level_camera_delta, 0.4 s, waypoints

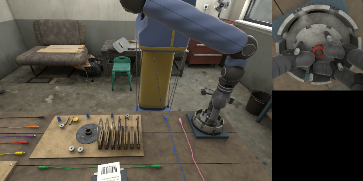R 383 513 504, 0 100 2, 50 -2 87, 4, tips 0 -16 157, 15 18 159, -15 3 158. Base. Camera 579, 1 57 82, 100 -1 0

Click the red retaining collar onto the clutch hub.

R501499500500501500496t500521488i500479492m500487492 B500500500
